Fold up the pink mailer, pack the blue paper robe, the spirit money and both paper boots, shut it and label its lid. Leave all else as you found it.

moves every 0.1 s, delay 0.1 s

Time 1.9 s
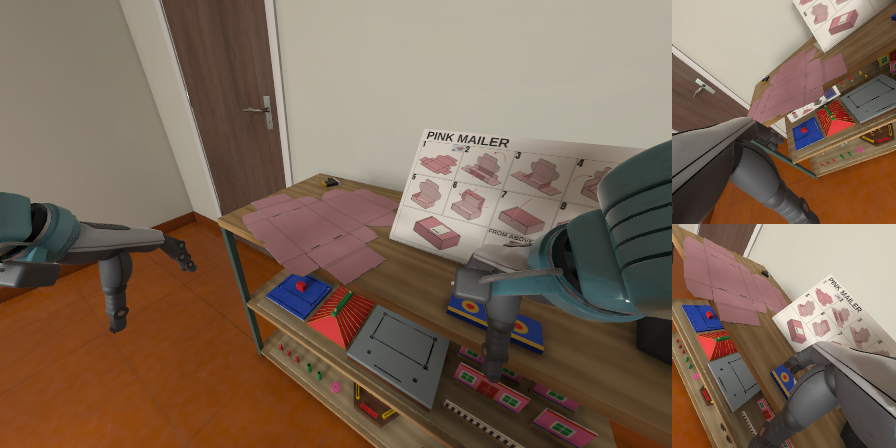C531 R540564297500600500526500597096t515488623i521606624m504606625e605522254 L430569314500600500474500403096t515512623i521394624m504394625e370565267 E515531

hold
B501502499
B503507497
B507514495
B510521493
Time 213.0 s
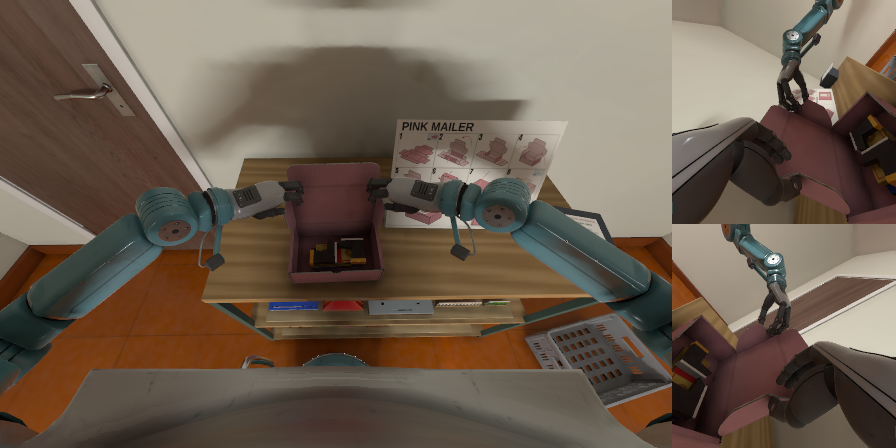C556 R523604332467583544413455521015t516537620i521563622m504571623e613581260 L470603330529583547415545471022t516468622i520434623m504428624e383586255 E500556

R506496502497494500500t498473505 L493496501497506500500t498527506
R507497502496500503500t499490502 L493497501495500498500t498530505
R507498502494506505500t500500501 L493498501494494495500t500509501
R507498501493511507500t500504500 L494499501494489492500t500498500
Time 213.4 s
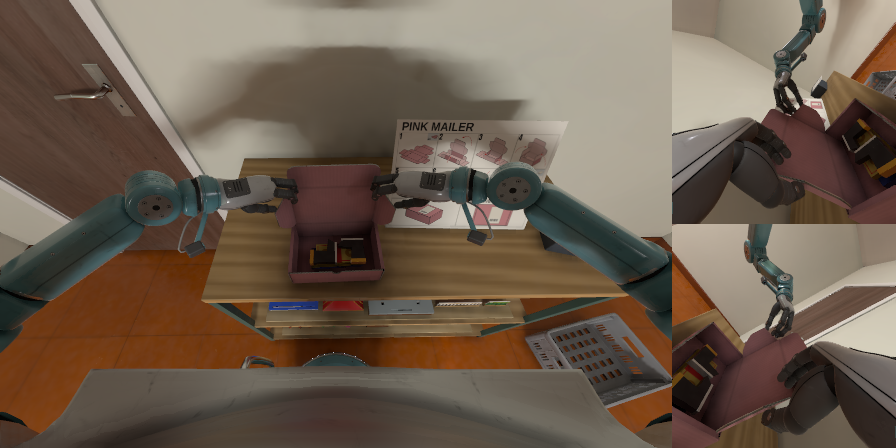C556 R527602333464585538412455517044t515515625i521574625m504574625e615577261 L467602330532586540414544476045t515486625i521426625m504426625e379580257 E500556

R506498501493514508500 L494499501493486491500
R506499502492515509500 L493499501493485490500t500496499
R507499502492515509500 L493499501493485490500
R507499502492515509500 L494499501493485491500t500499500
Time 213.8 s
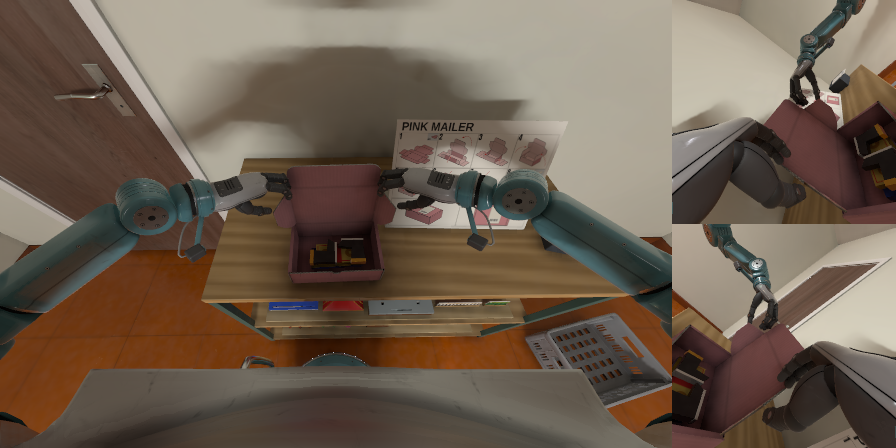C556 R529601334461585535424449539040t515519625i521574625m504574625e617578257 L464601331536585538427552455041t515481624i521426625m504426625e379583251 E500556

R506499501493515509500 L494499501493485491500
R506499501493515509500 L493499501493484491500
R506499501492515509500 L493499501494484491500
R507499502492515509500 L493499501494485491500
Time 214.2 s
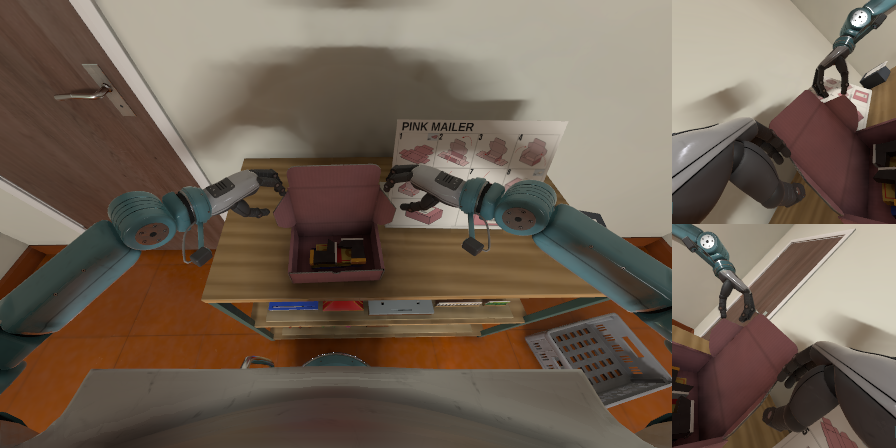C556 R532601334458584535439445557040t515519625i521574625m504574625e617581252 L462601331539584538444554437040t515481625i521426625m504426625e381588246 E500556

R507499502492515509500 L493499501493485491500
R507499502492515508500 L493499501493485490500
R506499501492516508500 L494499501493485490500
R506499501493516509500 L494499501493485491500e527521487
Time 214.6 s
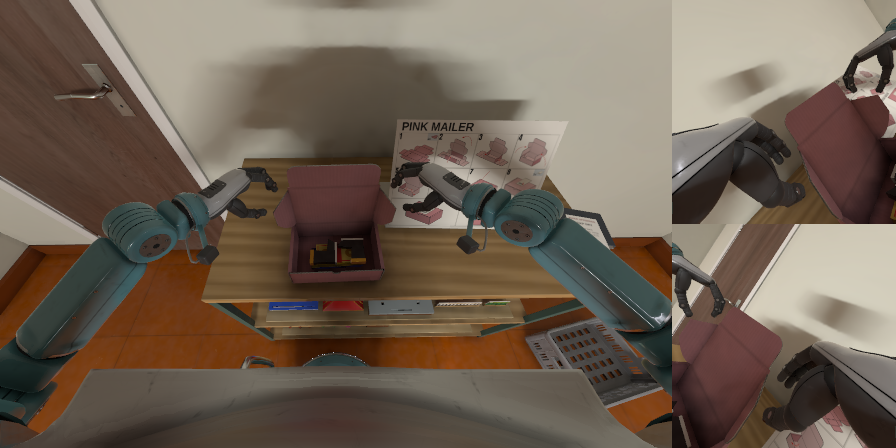C556 R535600335455582535461447575040t515519625i521574625m504574625e612589247 L459600332542582539468553422040t515481625i521426625m504426625e389597240 E500556

R507500502492514509500 L493500501493485491500e527519490
R507501503492513509500 L493501502492487491500e523515492
R506503504491511509500 L494503503492490490500e517510497
R505505505490507509500 L495505505491493489500e509505501
